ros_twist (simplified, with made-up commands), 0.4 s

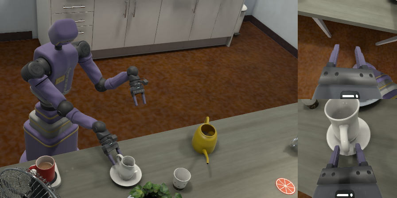R 629 -149 51, 83 -14 -54, -17 -99 0, 40. L 479 215 101, 67 -33 -67, -44 -90 0, 41. Camera 1252 -1083 1334, -38 68 -62, 80 58 15

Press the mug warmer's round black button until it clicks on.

right_twist: {linear: {x: -0.143, y: -0.006, z: 0.061}, angular: {x: 0.02, y: 0.06, z: -0.13}}
right_gripper: {position: 0.000}
left_twist: {linear: {x: 0.000, y: 0.000, z: 0.000}, angular: {x: 0.00, y: 0.00, z: 0.00}}
left_gripper: {position: 0.041}
